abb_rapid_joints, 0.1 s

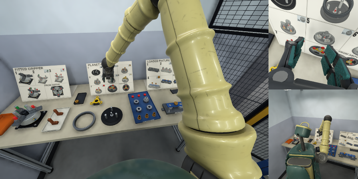R joints 139 7 18 102 106 18 87, 868 -116 175, 53 3 -85, -21 -96 -17, 55. Torso joints 652. Head -24 40. Camera 128 -37 651, 70 -31 -64, -41 -91 0
MoveAbsJ [138.7,7.4,18.1,102.5,106.0,18.2,86.9], vmax, fine, tool0;
g_MoveTo 55.3;
Set_torso [652.5];
Set_head [-24.1,40.0];

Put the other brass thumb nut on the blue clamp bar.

MoveAbsJ [132.8,11.1,28.6,97.1,109.1,27.8,64.7], vmax, fine, tool0;
Set_torso [653.3];
